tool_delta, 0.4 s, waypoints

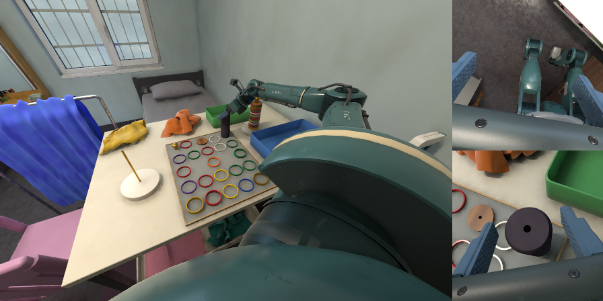R -7 351 685, -61 71 36, 51 -1 86, 72. L -391 146 -48, 0 100 0, 65 0 76, 110. Base. Head -50 41. Camera 490, 0 65 76, 100 0 0

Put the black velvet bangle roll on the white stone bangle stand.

R489500511500500500500 L500500500 B500500500
